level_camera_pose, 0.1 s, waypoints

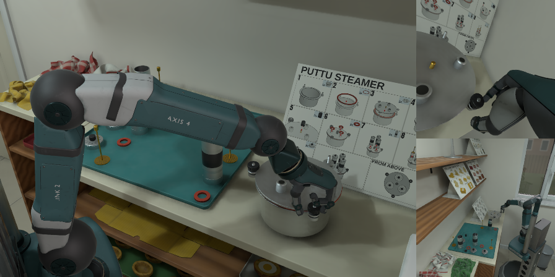R 209 646 692, 0 100 0, 99 0 11, 21, tips 15 23 124, 15 73 126, 7 43 74. Base. Camera 781, -1 56 83, 100 2 0
R552662423500600500599500511021t500500500i500500500m500500500 B500500500

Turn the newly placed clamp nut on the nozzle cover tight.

R559661422500600500600500509019i500497499 B501500500
